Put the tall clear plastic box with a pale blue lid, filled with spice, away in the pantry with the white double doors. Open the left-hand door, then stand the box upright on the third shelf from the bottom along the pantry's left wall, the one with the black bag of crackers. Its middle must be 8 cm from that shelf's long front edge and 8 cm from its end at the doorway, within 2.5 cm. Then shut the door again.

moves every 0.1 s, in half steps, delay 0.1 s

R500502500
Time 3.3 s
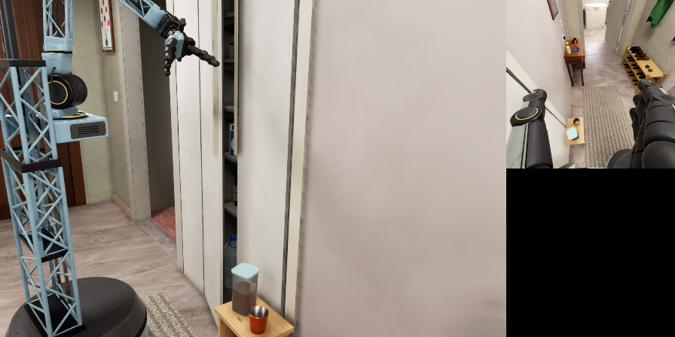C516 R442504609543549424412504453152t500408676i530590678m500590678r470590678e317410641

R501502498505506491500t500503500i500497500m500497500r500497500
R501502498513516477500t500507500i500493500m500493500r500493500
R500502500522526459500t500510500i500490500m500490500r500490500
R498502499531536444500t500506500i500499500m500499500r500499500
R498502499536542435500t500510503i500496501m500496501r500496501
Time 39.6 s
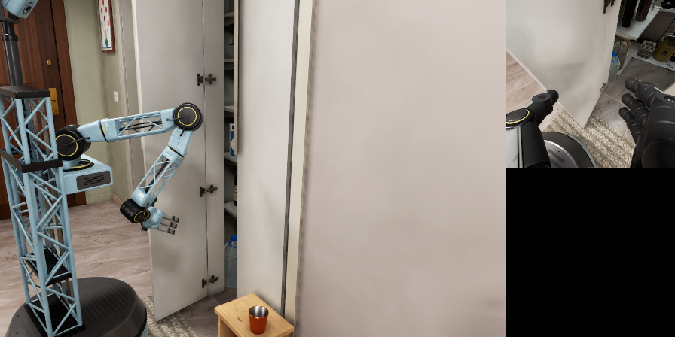C516 R387699679523556580593512465115t500429676i530569678m500568679r470569678e433568651

R443564517496502505500e509590511
R458548517497502503500
R474528511
hold
hold
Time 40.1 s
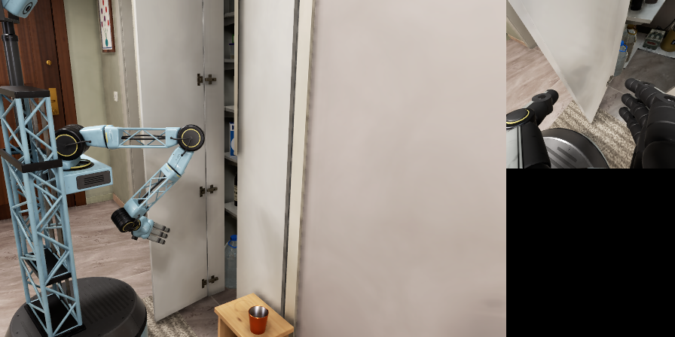C516 R378709682523558578592513463115t500429676i530569678m500568679r470569678e434584653

hold
hold
R495520494497504503500
R491540489494510505500
R486560483490518507500e498562501
R483568480487524509500e497570512
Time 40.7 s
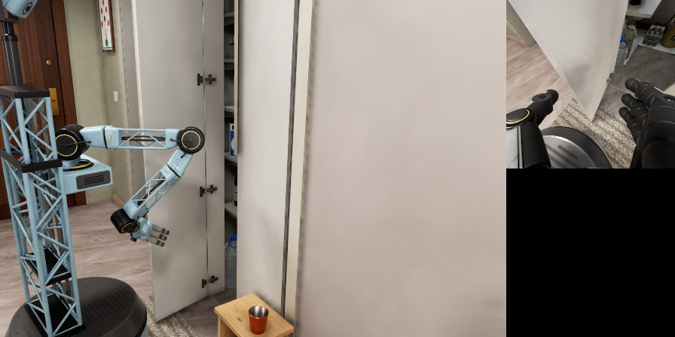C516 R377714681525560576590514459115t500429676i530569678m500568679r470569678e434591652

R480566484484530512500e496562505
R480556490484534512500e496552513
R483546501488534511500e494548513
R483538514493528510500e494540507
R480524540496516505500
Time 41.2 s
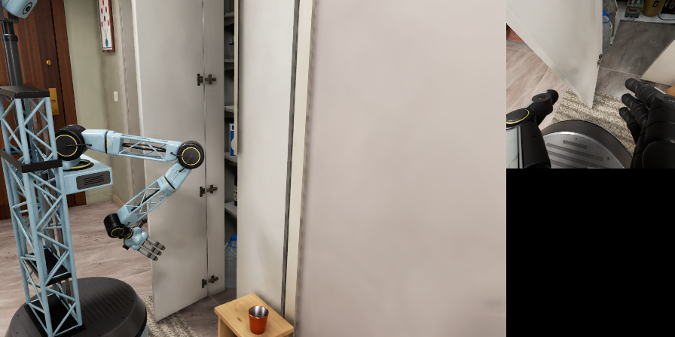C516 R373729678537571560574517435116t500429676i530569678m500568679r470569678e433606654

R480510561498506501500e498514508
R500502573
R525500566
R540500543
R540502520
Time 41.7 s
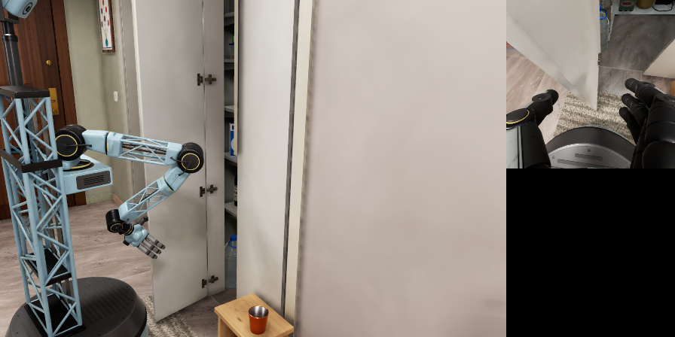C516 R373731693538573557571517431116t500429676i530569678m500568679r470569678e432603658

R526502505
hold
R500500500
hold
hold
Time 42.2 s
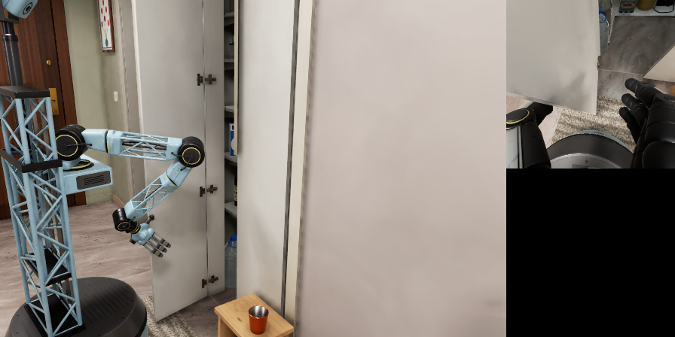C516 R378731694538573557571517431116t500429676i530569678m500568679r470569678e433600658

R510502486
R522502473500502500500
R532500461498504501500e504468478
R536500456e502462499
R546500451496504501500e503454497
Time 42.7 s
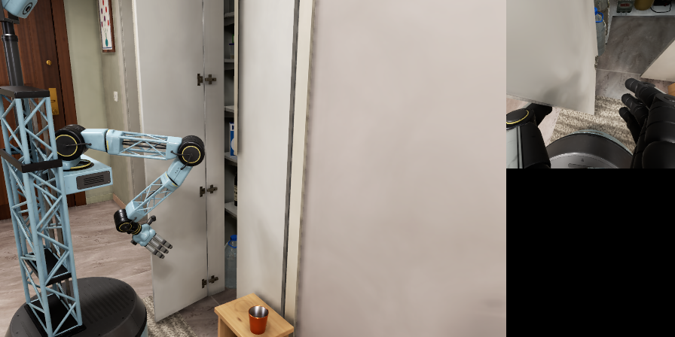C516 R382731689539573556570517430117t500428676i530569678m500568679r470569678e434595655

R551500446496506501500t500502500e503450503
R566498438493510502500e501440496
R580498434493512502500t500503500e500434500
R590498435491512502500e498430491
R597498439493512502500t500504501e497428495
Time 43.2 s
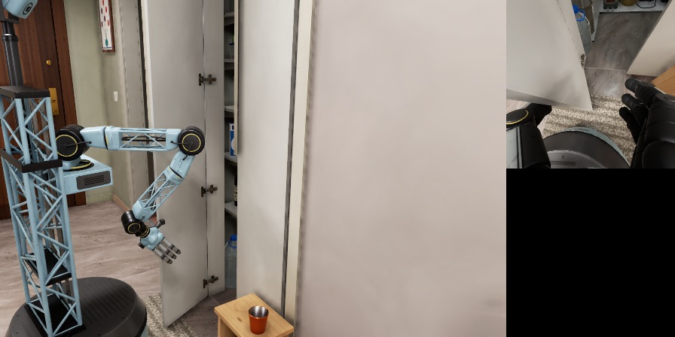C516 R398730674541576550564514425118t500427675i530569678m500568679r470569678e434582654

R604498445493514502500t500504501e494430505
R607498454493514502500t500505501e494432500
R611500464493516502500e493436494
R613500470495516503500e493444490
R614500479496516501500
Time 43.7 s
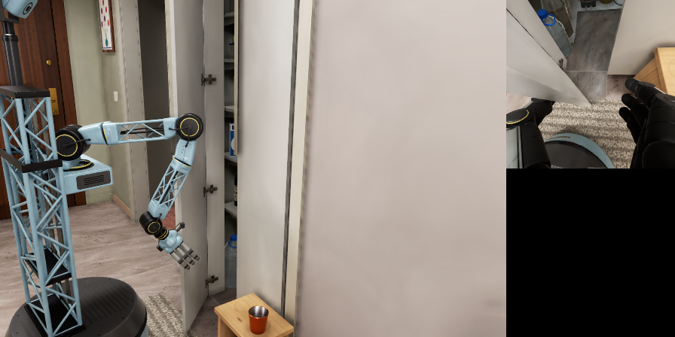C516 R425730663545579541555512417117t500428676i530569678m500568679r470569678e433567652

R615500490496514501500t500505501
R611500499496514501500
R606500508498514501500
R596500515498514499500t500504500e494478519
R586500519498514499500e495486526
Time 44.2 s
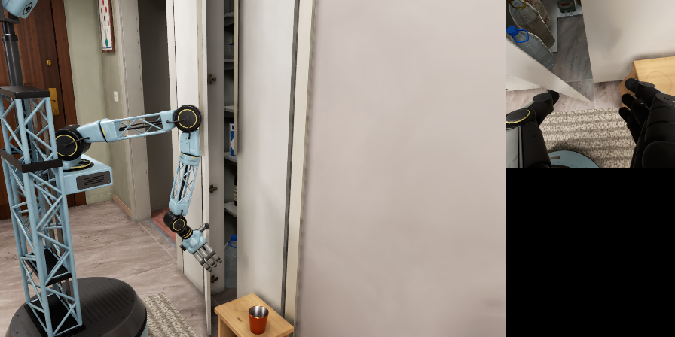C516 R454730662548581534545511411114t500430676i530569678m500568679r470569678e431560651

R574500524498512499500t500502500
R566500523498510499500t500499500
R557500525500510500500t500498500
R550500523500508500500t500497500
R541500522501508498500
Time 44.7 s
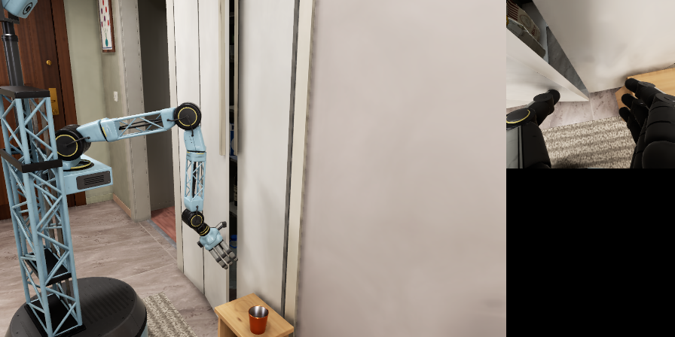C516 R472730668551581529536510407113t500431676i530569678m500568679r470569678e431559655

R534500520e497500524
R528502519500506500500e497500524
R523500513e497498518
R502494501e496490505
R479486486e495480494
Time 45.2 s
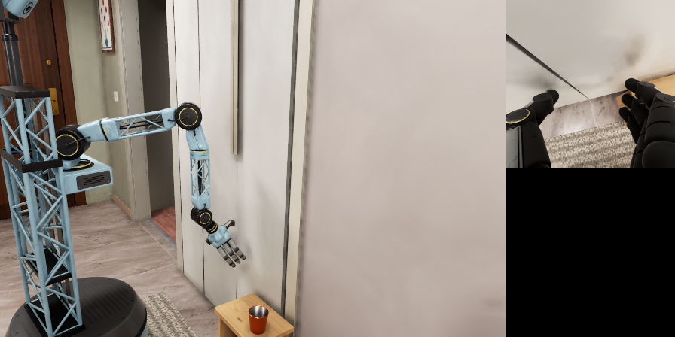C516 R480730672552581526532510406115t500430676i530569678m500568679r470569678e430560659

R455476470e494470484
R444468463
R437468459
R441470460
R451476467
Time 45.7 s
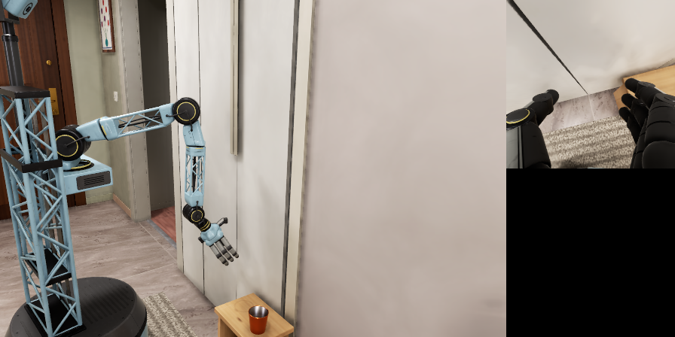C516 R468723664552581526532510406115t500430676i530569678m500568679r470569678e429552654

R465482477
R481492488
hold
hold
R499500502
